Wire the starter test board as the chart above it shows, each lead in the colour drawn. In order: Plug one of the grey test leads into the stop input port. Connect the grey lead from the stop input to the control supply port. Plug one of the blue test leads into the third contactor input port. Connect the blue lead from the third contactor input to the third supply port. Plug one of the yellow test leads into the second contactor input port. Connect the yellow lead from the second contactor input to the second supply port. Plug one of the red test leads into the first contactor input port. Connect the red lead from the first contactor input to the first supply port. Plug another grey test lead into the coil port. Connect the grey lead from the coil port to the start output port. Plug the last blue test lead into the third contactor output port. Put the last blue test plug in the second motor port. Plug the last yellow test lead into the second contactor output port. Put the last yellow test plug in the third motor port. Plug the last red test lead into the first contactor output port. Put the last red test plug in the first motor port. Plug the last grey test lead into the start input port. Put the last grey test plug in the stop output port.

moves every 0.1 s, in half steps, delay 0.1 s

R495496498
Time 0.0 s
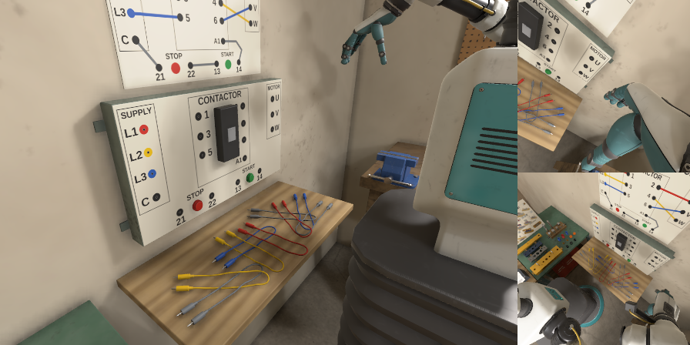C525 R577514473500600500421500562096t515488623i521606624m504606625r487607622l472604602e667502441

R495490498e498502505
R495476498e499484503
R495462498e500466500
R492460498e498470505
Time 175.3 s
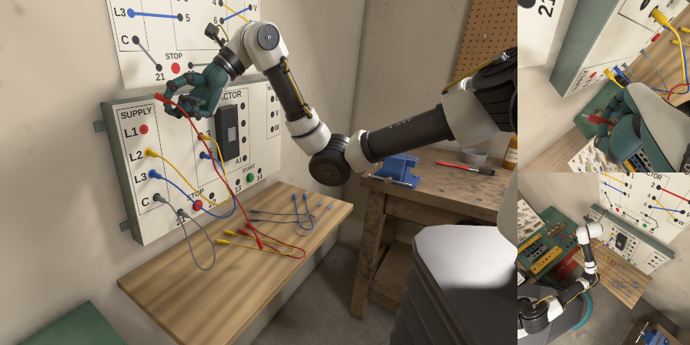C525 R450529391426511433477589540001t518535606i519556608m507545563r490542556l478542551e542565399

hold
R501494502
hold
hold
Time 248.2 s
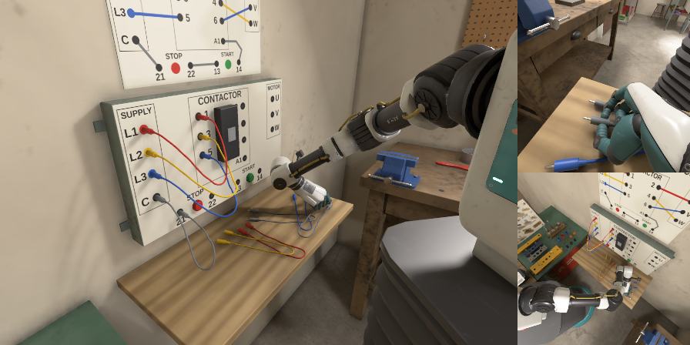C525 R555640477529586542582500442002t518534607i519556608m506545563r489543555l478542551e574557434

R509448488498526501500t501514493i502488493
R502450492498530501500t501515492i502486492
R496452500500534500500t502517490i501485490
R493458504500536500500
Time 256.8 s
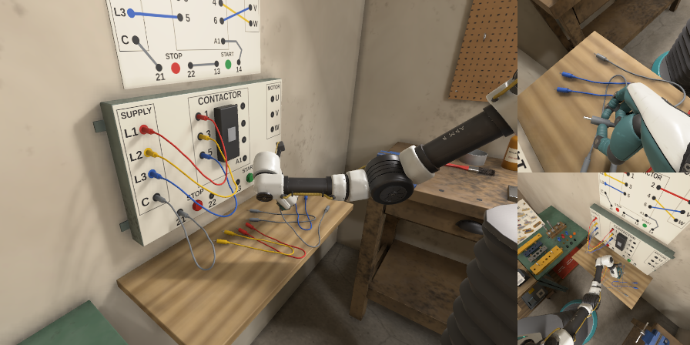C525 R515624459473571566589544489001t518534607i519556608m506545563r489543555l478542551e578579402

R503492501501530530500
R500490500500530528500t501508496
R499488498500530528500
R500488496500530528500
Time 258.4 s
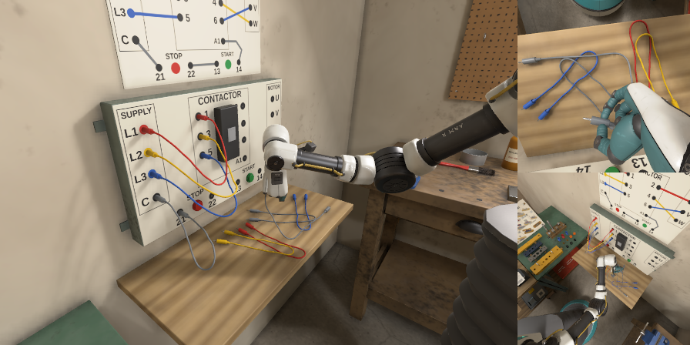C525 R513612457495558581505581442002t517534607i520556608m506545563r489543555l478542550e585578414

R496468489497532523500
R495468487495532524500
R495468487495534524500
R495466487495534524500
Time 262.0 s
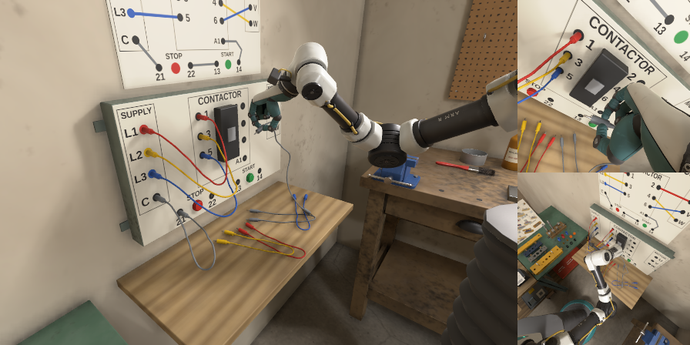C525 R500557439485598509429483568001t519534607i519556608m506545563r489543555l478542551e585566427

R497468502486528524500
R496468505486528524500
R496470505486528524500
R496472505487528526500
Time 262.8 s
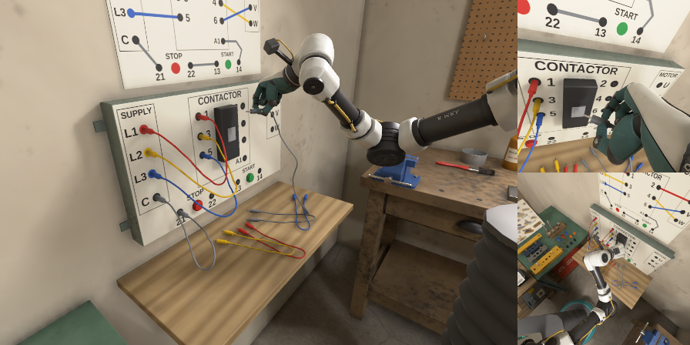C525 R497546441454589502468481593001t519534607i519556608m506545563r489543555l478542551e584565427

R498474508485528527500
R500476512485528527500
R501476513487526526500
R501476511486524524500
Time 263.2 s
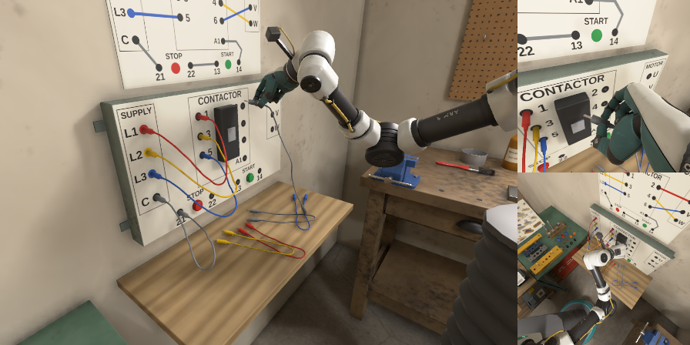C525 R496541444439579504490487599001t519534607i519556608m506545563r489543555l478542551e583565426

R503482505491516517500
R502490499
hold
hold
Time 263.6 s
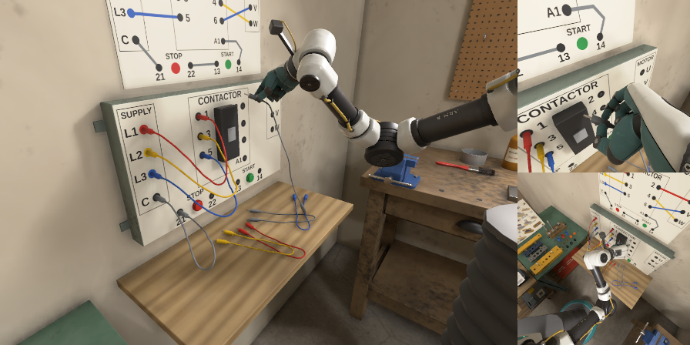C525 R496538446432573506500492600001t519534607i519556608m506545563r489543555l478542551e583565426

hold
hold
R502490503494510510500
R501482511489522520500
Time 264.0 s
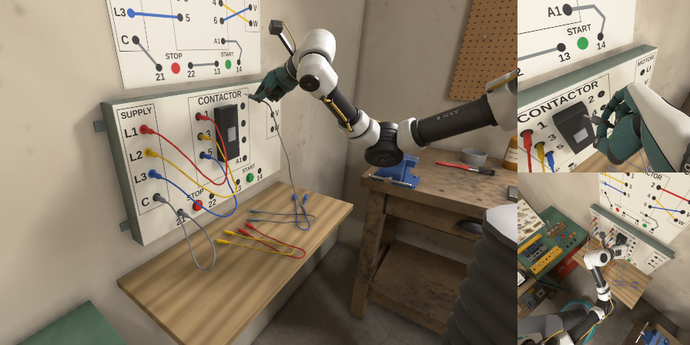C525 R496538446432573506500492600001t519534607i519556608m506545563r489543555l478542550e583565426

R503480514487528526500
R503480514485528527500
R503482514485526527500
R503482514486528528500t500507497i502492495
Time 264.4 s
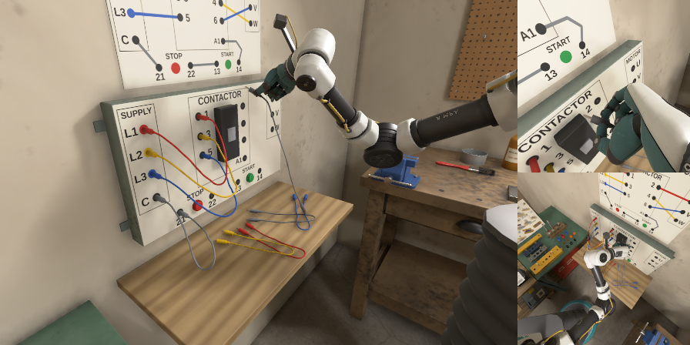C525 R496535449422561513519504598001t519534607i519556608m506545563r489543555l478542550e582565425

R504484516488528527500
R506486515487526526500
R504488511489522522500
R504490507490518519500
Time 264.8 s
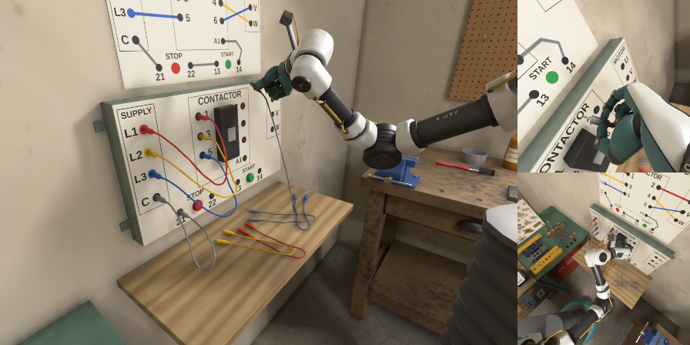C525 R496532453415548523535518592001t518534607i521555608m506545563r489543555l478542551e581565423

R503490505492516518500
R501490502493514516500
R490492478490508515500
R476494449487498514500
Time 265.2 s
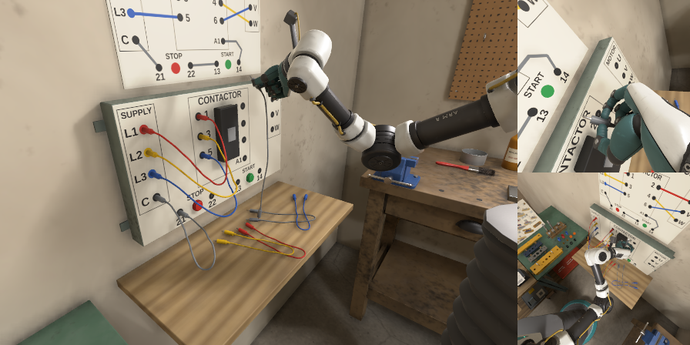C525 R496530455413539530542527587001t518534607i521555608m506545563r489543555l478542551e579566422

R462496420485490513500
R453496405483486514500
R450496400483484514500
R455496404483484514500
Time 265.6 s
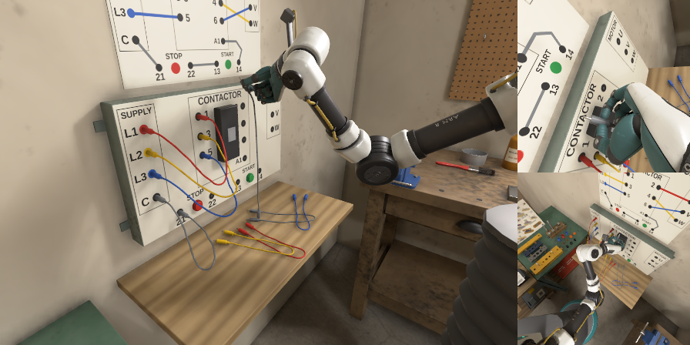C525 R488530439408533520533541585001t518534607i521555608m506545563r489543555l478542550e571569408

R465496421486486512500
R473496440490488510500
R478496448491490508500
R479496450491492508500
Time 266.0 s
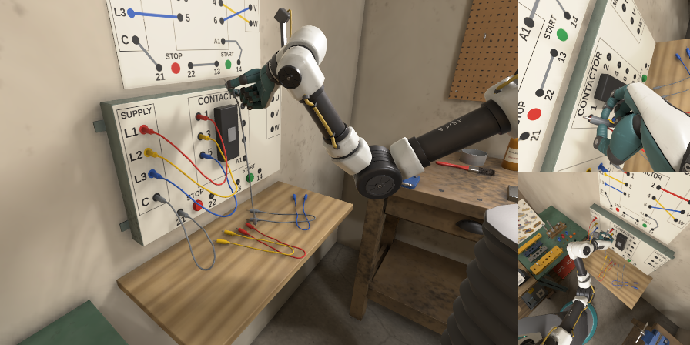C525 R480530423404527508521550584001t518534607i521555608m506545563r489543555l478542551e565570394

R478496448491492508500
R480500452492492507500t502508496
R486512464495494503500
R495526480496498498500
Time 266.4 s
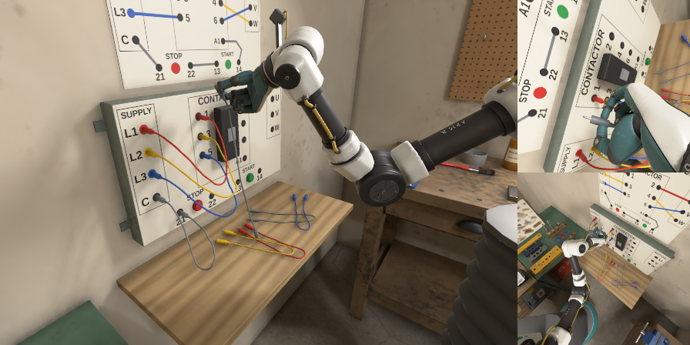C525 R475530414403523502515556581001t518534607i521555608m506545563r489543555l478542550e563570386

R504542495498502492500
R513550507499506489500
R523554521500506488500
R533552534498506488500
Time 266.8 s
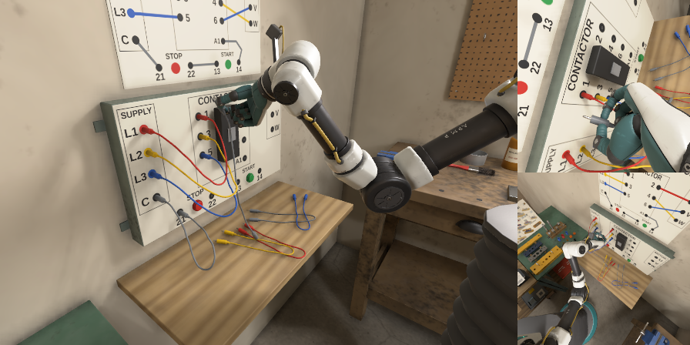C525 R475538413404527503518557580001t518534607i521555608m506545563r489543555l478542550e565574384

R548546556496506484500
R560540574492506482500t502509496
R566538584491504480500
R568538583490502478500t502511495i500490495
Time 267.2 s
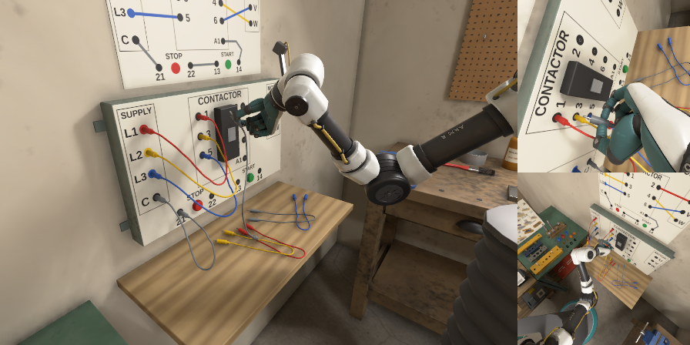C525 R485550426408538506529557577001t518534607i521556608m506545563r489543555l478542550e573577398

R566544580489502476500t502512494i500489494
R560552574490502474500t502514493i501488492
R549568562489502472500t502515492i502486491
R538582550490502471500t502516491i502485490
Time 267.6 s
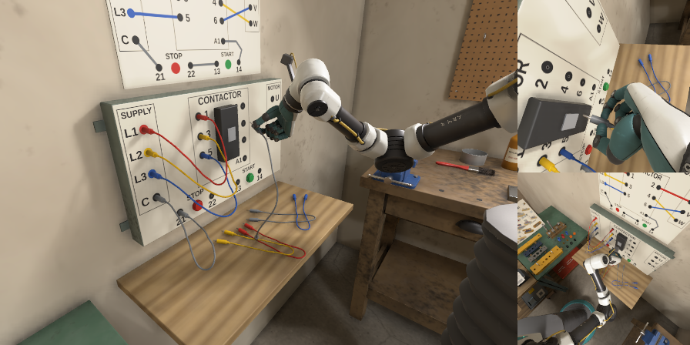C525 R498561442415553504539557572001t519534607i520555608m506545563r489543555l478542550e590570427

R526594545489502469500
R517596546491502468500t502514492i503487491
R508594546491504468500t501515492i503486491
R500588544493504472500t501516491i503485490
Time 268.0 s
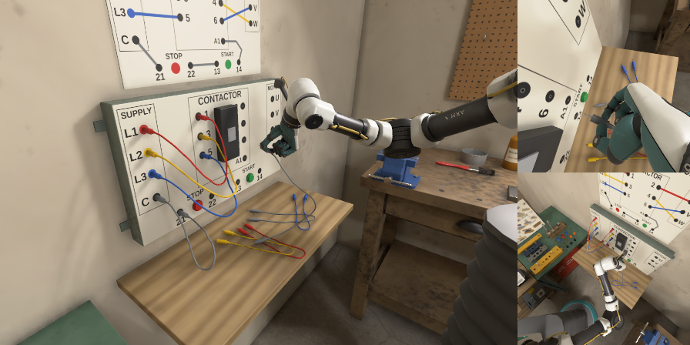C525 R503581452428570501552552568001t519534607i519555608m506545563r489543555l478542550e599564436

R480560541496504481500
R468528537501502490500
R473506522
R490498506502500499500
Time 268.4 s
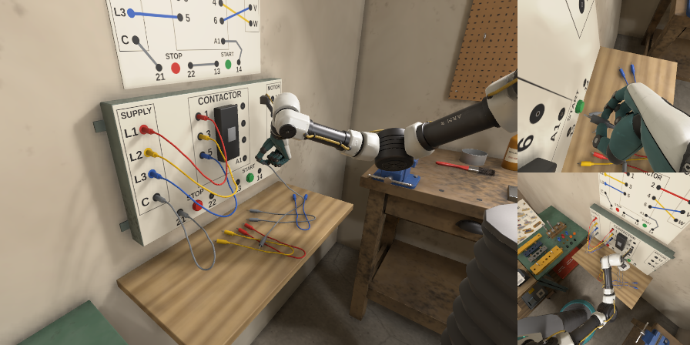C525 R499592461437578500559547565001t519534607i519556608m506545563r489543555l478542550e591569428

Rt501514493i502486491
Rt501509496i501490494
Rt501507497i501492495
hold
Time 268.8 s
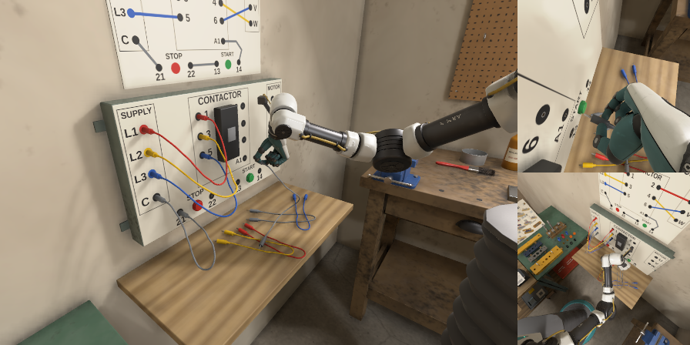C525 R499592461437578501559547565001t519534607i518555608m506545563r489543555l478542550e588569426

hold
hold
hold
hold
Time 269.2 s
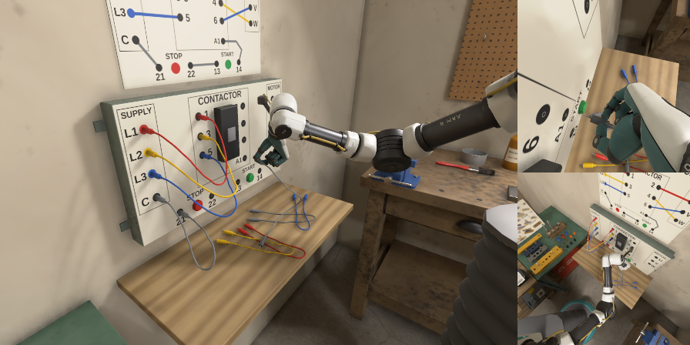C525 R499592461437578501559547566001t519534607i519556608m506545563r489543555l478542550e588570426

hold
R502496499
hold
hold
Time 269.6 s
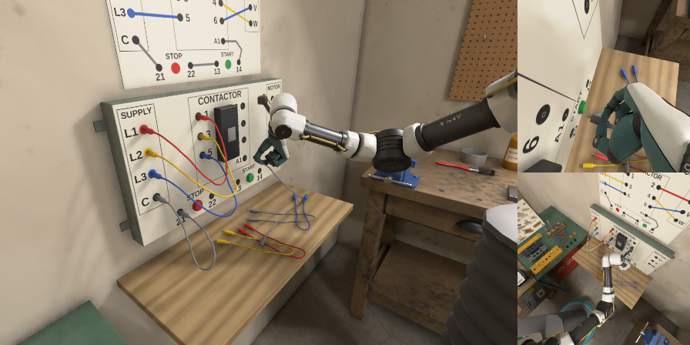C525 R499592461437578501559547566001t519534607i519556608m506545563r489543555l478542550e588570426

hold
hold
hold
hold
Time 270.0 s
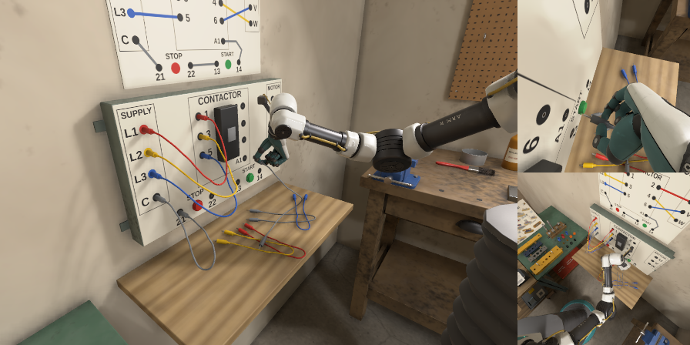C525 R499592461437578501559547566001t519534607i519556608m506545563r489543555l478542550e588570426

R499496498
R489496504499494498500
R476498511498488497500
R471498514497488495500t499507497
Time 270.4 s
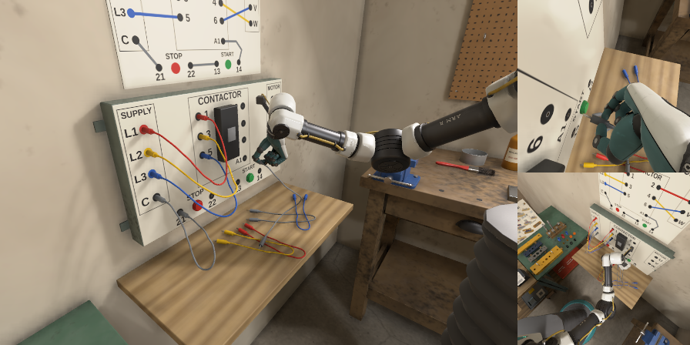C525 R497592462438578499558547567001t519534607i519555608m506545563r489543555l478542550e587569425

R473498513495490496500
R483496510t500509496i502491494
R492496507500498500500t500507496i501492495
R498496501
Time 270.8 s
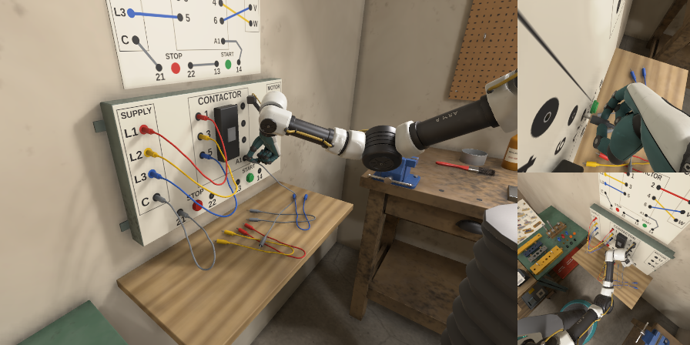C525 R492593464440580493555547569001t518534607i520556609m506545563r489543555l478542550e580566422

Rt501509496i501491494
Rt501508497i502492495
hold
Rt501508496i502491494
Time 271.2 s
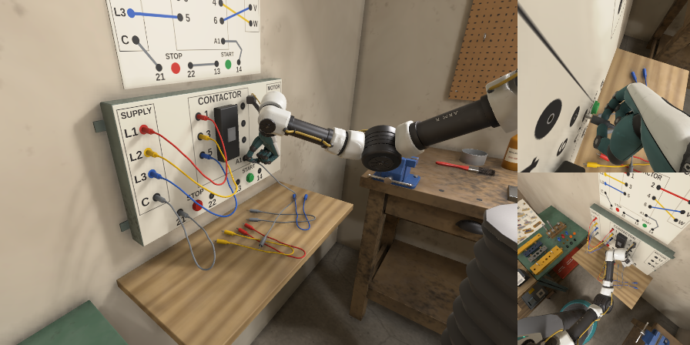C525 R492593465440580493555547569001t518534607i519556608m506545563r489543555l478542550e579566422

hold
Rt501510495i501489493
Rt501511494i501488492
Rt501514493i501486490
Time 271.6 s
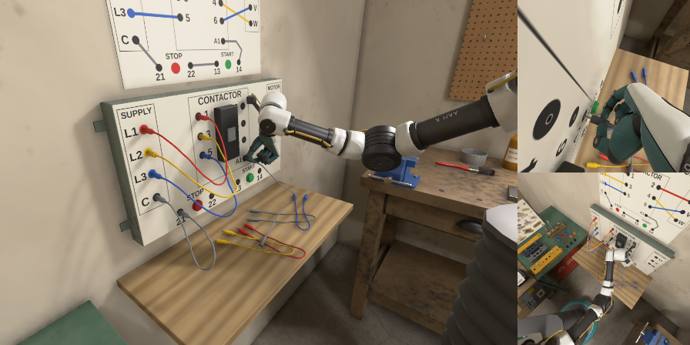C525 R492593465440580494555547569001t518534607i521556609m506545563r489543555l478542550e579566422

R499490498t501515492i501485489
R498490501t502516491i502484488
R495492503
R493494504i503484489
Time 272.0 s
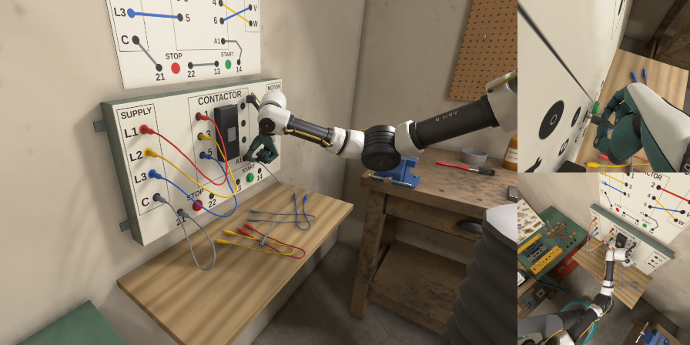C525 R491592465440580493555547569001t518534607i519556608m506545563r489543555l478542550e579566421

R491496505
R492494507
R495496503
R497494502
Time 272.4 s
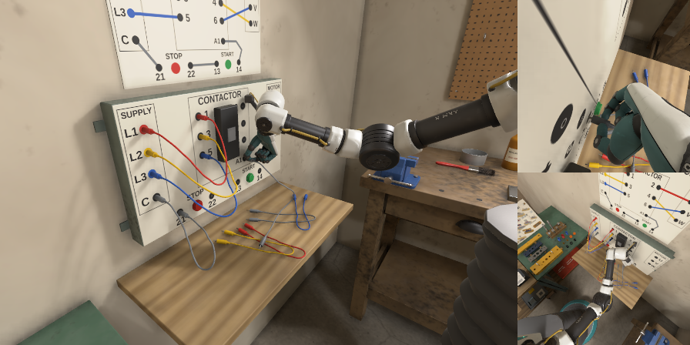C525 R490592466440580493555547569001t518534607i519556608m506545563r489543555l478542550e577565420

hold
hold
hold
hold
hold
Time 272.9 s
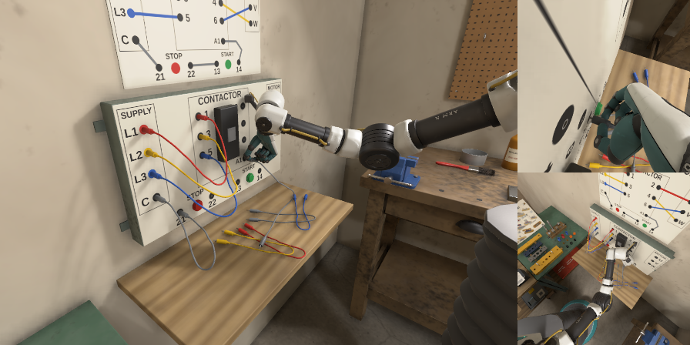C525 R490592466440580493555547569001t518534606i519556609m506545563r489543555l478542550e577565420

Rt501508497i502491495
R501496497t500501500i500499500
Rt500498500i499502500
R504496495t500495501i499504499
R508498491500502500500
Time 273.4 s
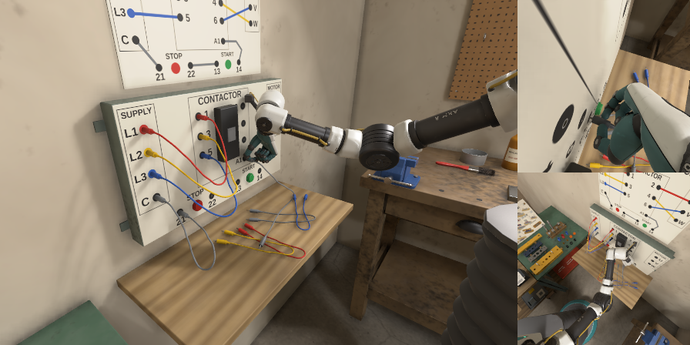C525 R490592466440579494555547569003t517533607i519558609m506545563r489543555l478542551e577565420

R513500486500506500500t500498500
R513502483500508500500t500501499i499503500m500500501r500500501l500500501
R512502484499508498500t500502499m500499505r500499504l501499504
R510500490m500499506
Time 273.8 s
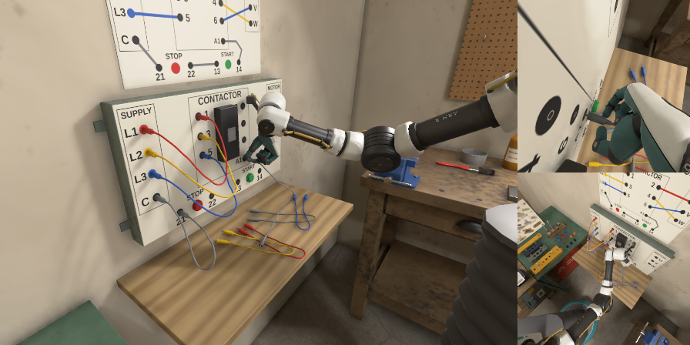C525 R492593464439580496558547567007t517531607i518562608m506545563r489543556l477542551e579566421

R506498494500502500500m500499507r501497504l501498505
Rm500500506r501497504
R502496499t500505500i501494500m500500505r500499506l501499505
hold
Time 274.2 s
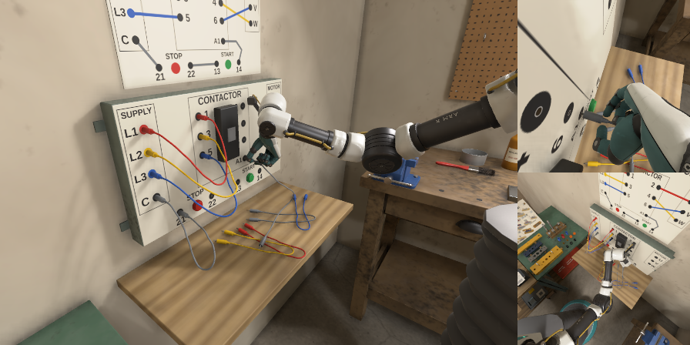C525 R492593463440580497559547566006t517532606i518563608m506543572r490539562l478539557e579567420

Ri501494499
Ri501494499
Rt500498499i500498498
Rt501502498i501495497m500500498r500501498l500500498
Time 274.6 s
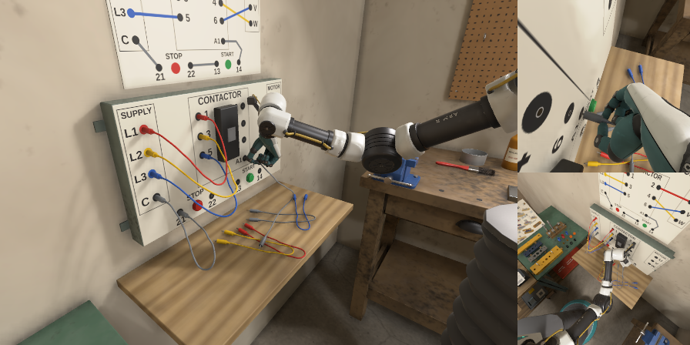C525 R492593463440580497559547566000t517536607i519556608m506543574r490540566l479539560e579567420

Rt501505497i501494497m500500497r500500497
R498496501m500500497r500500497l501500497
R493496504m500500497r500500497
R490496506t501505498i501494498m500500497r500500497l501501497
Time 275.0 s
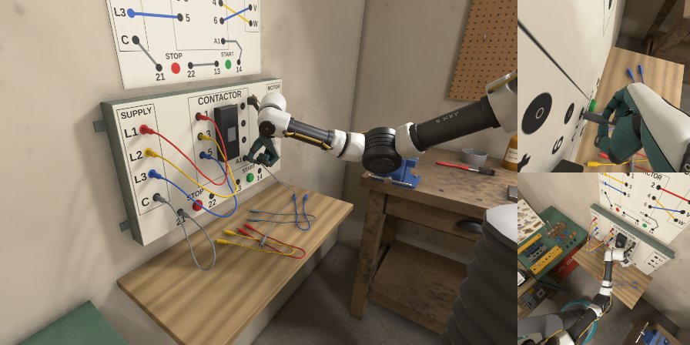C525 R492593463440580497559547566000t517536605i519554607m506543571r490540563l479539557e579567420

R486496508t501506498i501493497m500500497r500500497
R484496512t502507497i502492496m500500497r500500497l500500498
R479496512t502508496i502491495m500500497r500501497l500500498
Rt502510495i502489494m500500497l500500498
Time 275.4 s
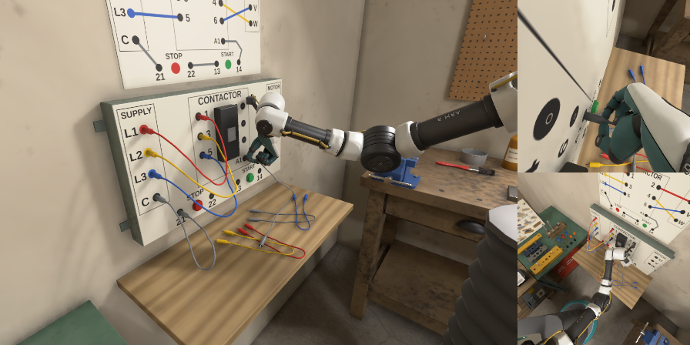C525 R491593465440580497559547565000t516537605i520555607m506543567r490540559l479540554e577566419

Rt503511495i501488494r500501498l500501498
Rm500501498
Ri503487493r500501499l500501499
Rm500501499l500501499
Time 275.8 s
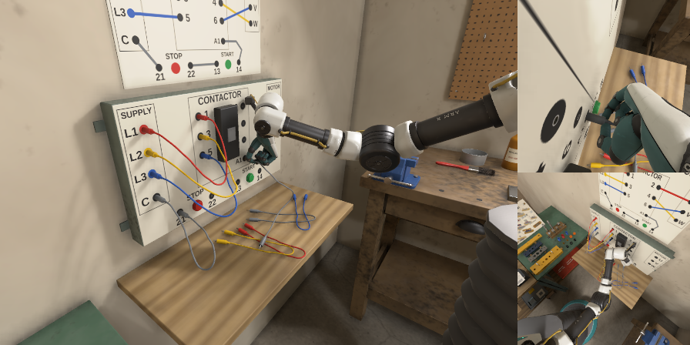C525 R491593465440580497559547566000t514537604i519555608m506544563r490542557l478541552e576565418

hold
Rr499501499
hold
R492496502t505509496i503489494r500501500
R496496500t504503499i501497497m500499505r500500503l501499503
R498496497t504495502i500506499m500499509r500498508l501497505
R500496496t503493502i499509500m500499506r500499506l500498504
R506490494t503492502i499509500r500499503
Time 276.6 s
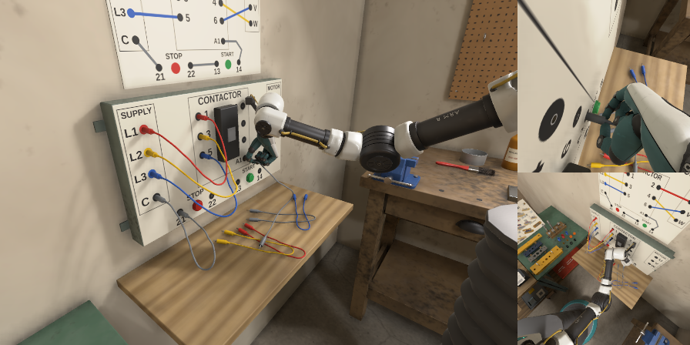C525 R491593465439580497559547566000t515536604i519557607m507543568r490542560l479540554e577566419

R518480495i499505501m500500504r500500502l500500502
R533470488t501499500i500501500r500500502
R551462480r500500502
R557470467502494499500t499500500r500500502l501500502
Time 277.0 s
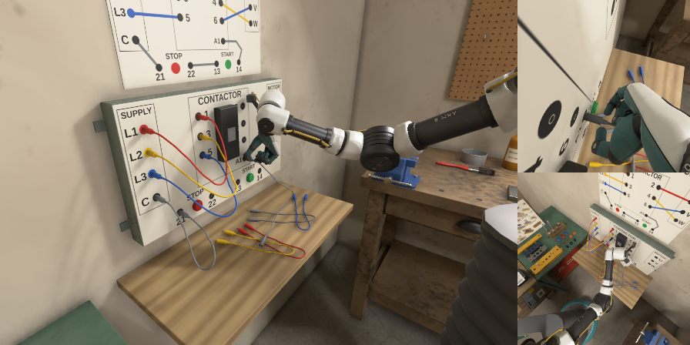C525 R493591464440580497559547566011t518529606i518566608m507543573r490541564l478539557e580566422

R553482456506484499500
R539502448509474500500r500499501
R529514442512466500500t500499500l500500501
R525524442512462500500
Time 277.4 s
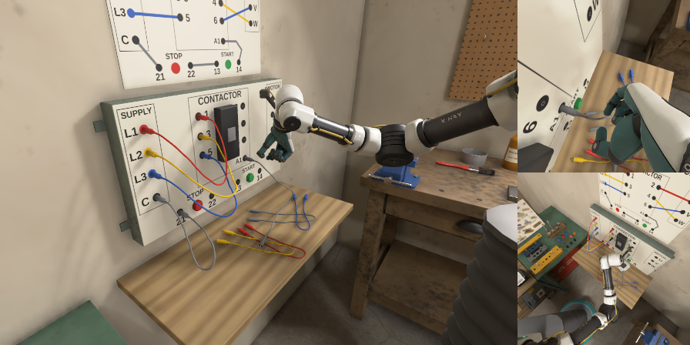C525 R503588456440580495553544573011t517529606i518565607m507543574r490541566l479539559e593568431

R523528443512460500500
R520528450510460501500
R517530453511460503500
R516530459511462503500
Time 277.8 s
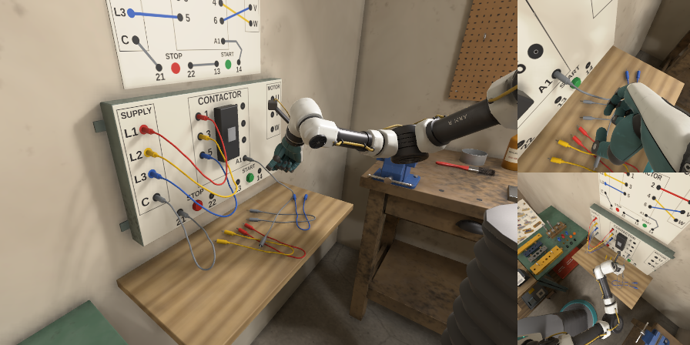C525 R507594445442580486531538587011t517528606i518565607m507543574r490540566l479539560e605568436

R515532462511462503500
R512532464511462503500
R511532466512460505500
R510532469510460506500
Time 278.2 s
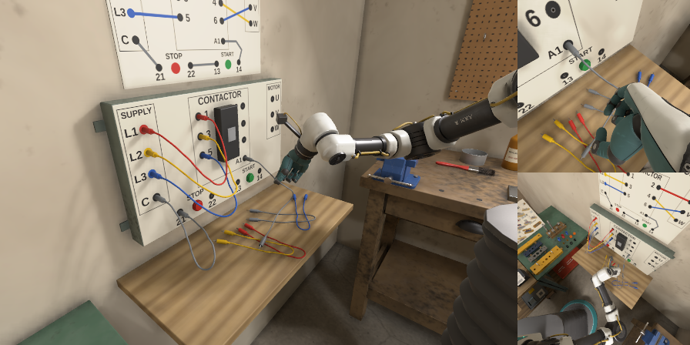C525 R510600438445581477506531595011t517528606i518565607m507543574r490540566l479539560e614567439

R509532472512460505500
R506532474512462505500
R505532472512462505500
R504532475513462507500
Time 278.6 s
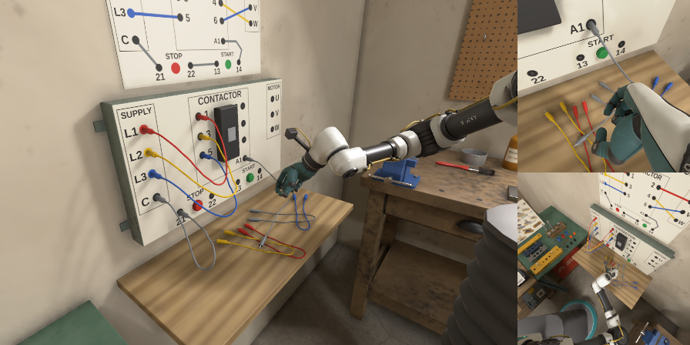C525 R512607432450581469478523595011t517528606i518565607m507543574r490540566l479539560e621566441

R505530476512462505500
R505532476512462505500
R505530476512462505500
R505532476512462505500
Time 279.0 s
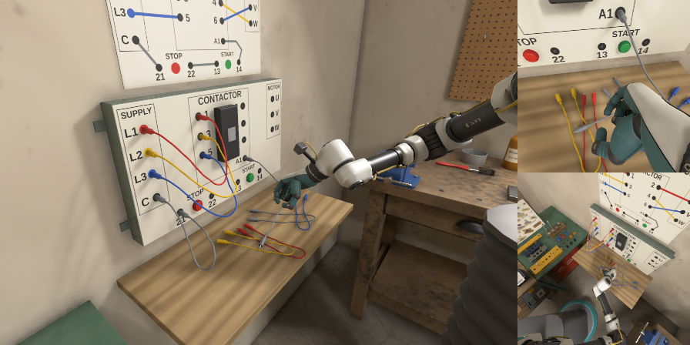C525 R514614427456582464453513587011t517528606i518565607m507543574r490540566l479539560e626568440

R504530479512462505500
R504528479511462503500
R504530479511462503500
R503528477509462504500
